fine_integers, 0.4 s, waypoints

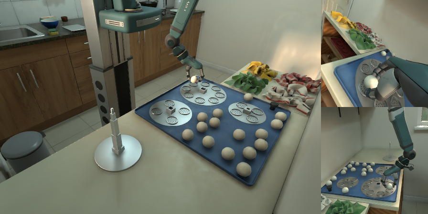R 410 98 44, 8 11 -99, 99 9 9, 32, tips 15 21 124, 21 69 125, 4 66 125. Base. Camera 701 -770 494, -40 70 -59, 85 52 3
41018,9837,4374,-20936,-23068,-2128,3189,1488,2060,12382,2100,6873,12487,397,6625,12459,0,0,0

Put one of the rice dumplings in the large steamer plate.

41063,9762,3752,-20971,-23063,-2111,1718,1504,2365,12369,2093,6661,12442,404,6559,12455,1,0,-2
